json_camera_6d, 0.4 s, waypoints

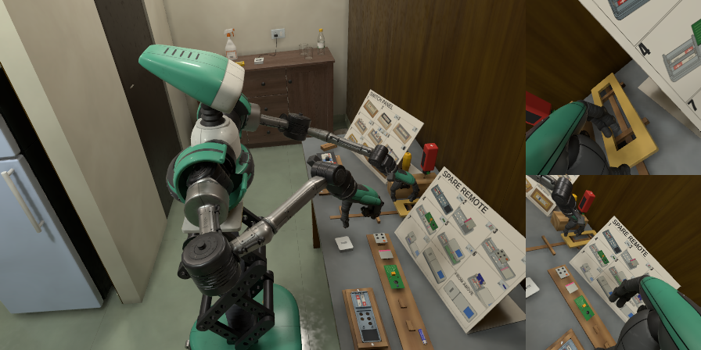R 260 116 989, 11 82 56, 91 -31 28, 66, tips 16 6 125, 23 87 126, 6 87 126, -10 40 66, -21 39 60. L 538 89 1410, 10 81 57, -99 9 5, 45, tips 15 -16 124, 24 -77 125, 6 -77 125, -10 -40 66, -21 -40 59. Base. Camera 993, -10 -82 -56
{"right": {"position": [0.260, 0.116, 0.989], "rotation": [-0.403, -0.477, 0.781, 0.909, -0.312, 0.278], "gripper": 0.066, "thumb": [0.016, 0.006, 0.125], "index": [0.023, 0.087, 0.126], "middle": [0.006, 0.087, 0.126], "ring": [-0.010, 0.040, 0.066], "little": [-0.021, 0.039, 0.060]}, "left": {"position": [0.538, 0.089, 1.410], "rotation": [0.008, 0.574, -0.819, -0.995, 0.086, 0.051], "gripper": 0.045, "thumb": [0.015, -0.016, 0.124], "index": [0.024, -0.077, 0.125], "middle": [0.006, -0.077, 0.125], "ring": [-0.010, -0.040, 0.066], "little": [-0.021, -0.040, 0.059]}, "base": [0.000, 0.000, 0.000]}

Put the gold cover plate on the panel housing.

{"right": {"position": [0.260, 0.116, 0.989], "rotation": [-0.403, -0.477, 0.781, 0.909, -0.312, 0.278], "gripper": 0.066, "thumb": [0.016, 0.006, 0.125], "index": [0.023, 0.087, 0.126], "middle": [0.006, 0.087, 0.126], "ring": [-0.010, 0.040, 0.066], "little": [-0.021, 0.039, 0.060]}, "left": {"position": [0.541, 0.127, 1.435], "rotation": [0.008, 0.575, -0.818, -0.995, 0.086, 0.051], "gripper": 0.046, "thumb": [0.015, -0.016, 0.124], "index": [0.024, -0.077, 0.125], "middle": [0.006, -0.077, 0.125], "ring": [-0.010, -0.040, 0.065], "little": [-0.021, -0.040, 0.059]}, "base": [0.000, 0.000, 0.000]}
